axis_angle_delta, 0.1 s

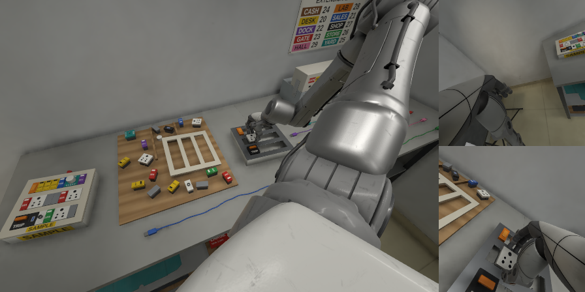R 357 -646 71, 1 0 -100, 81 -59 0, 45, tips 13 19 134, 26 80 135, 6 80 135, -11 47 60. L 406 560 310, 0 0 -100, -100 0 0, 104, tips 9 10 133, 25 -112 135, 6 -113 135, -11 -113 131. Base. Head -52 46. Camera 102 -66 642, 42 -55 -72, -79 -61 0

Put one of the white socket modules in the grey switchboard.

right position: 1.0 -0.6 1.7; rotation: -0.44 -0.90 0.00 1.1; gripper: 5.5; thumb: -0.1 -0.6 0.0; index: 0.0 0.7 0.0; middle: 0.0 0.7 0.0; ring: 0.0 -0.2 0.3
left position: -0.1 0.1 0.0; rotation: -0.98 -0.18 0.10 0.1
base: 0.0 0.0 0.0
head: 0.1 0.0
